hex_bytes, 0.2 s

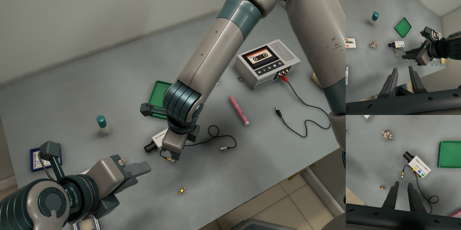R 40 731 321, 1 100 1, 38 -1 93, 28. L -56 578 198, 44 77 47, 66 -63 41, 34. Camera 1596, 3 86 52, 100 -3 0

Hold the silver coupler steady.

80C7D290A800800800C8D8188698A57747FB637BB9
